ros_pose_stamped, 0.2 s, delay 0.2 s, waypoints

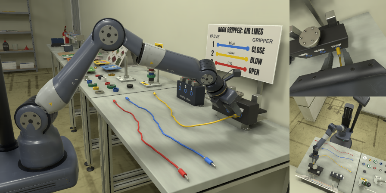R 744 -202 83, 69 1 -72, 1 -100 -1, 32. Base. Camera 69 -842 411, 40 86 -30, 91 -42 0
pose: {position: {x: 0.7443, y: -0.2019, z: 0.0831}, orientation: {x: -0.929, y: -0.005, z: -0.371, w: 0.006}}
gripper: {position: 0.0323}
base: {forward: 0.0000, left: 0.0000, turn_left: 0.000}

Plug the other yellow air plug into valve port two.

pose: {position: {x: 0.7193, y: -0.1131, z: 0.1131}, orientation: {x: -0.921, y: -0.116, z: -0.369, w: 0.050}}
gripper: {position: 0.0364}
base: {forward: -0.0002, left: 0.0000, turn_left: 0.000}
